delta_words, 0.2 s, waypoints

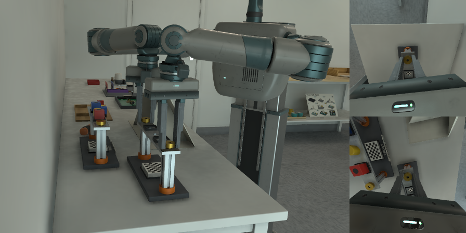R -78 276 1082, 0 100 0, 100 0 -3, 29. L 1 277 845, 0 100 0, -91 0 -41, 29. Base. Camera 427, 1 24 97, 100 -5 0

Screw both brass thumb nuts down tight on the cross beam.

R right 0 cw 37 close 13 L near 1 cw 38 close 13 B500500500
